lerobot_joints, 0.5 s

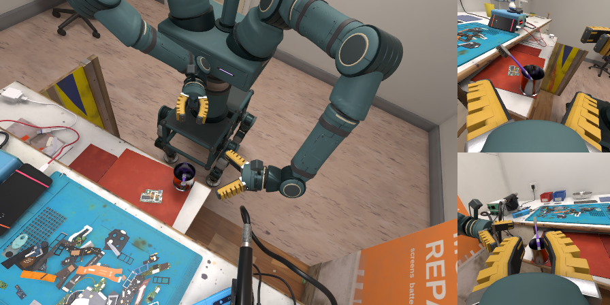R joints 0 82 23 134 -13 -105 131, 431 106 173, 90 44 -6, 44 -90 0, 32. L joints 38 56 -1 96 57 67 22, 516 259 116, 27 -92 -28, -96 -28 0, 87. Torso joints 102. Camera 858 319 729, -56 -10 -82, -44 88 19
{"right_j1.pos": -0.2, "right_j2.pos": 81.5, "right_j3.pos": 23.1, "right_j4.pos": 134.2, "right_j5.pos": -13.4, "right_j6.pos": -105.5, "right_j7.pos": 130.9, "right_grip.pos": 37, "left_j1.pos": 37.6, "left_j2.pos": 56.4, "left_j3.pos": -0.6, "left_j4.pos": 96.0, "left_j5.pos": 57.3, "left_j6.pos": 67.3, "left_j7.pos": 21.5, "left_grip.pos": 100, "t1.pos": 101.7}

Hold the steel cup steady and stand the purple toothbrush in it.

{"done": true}
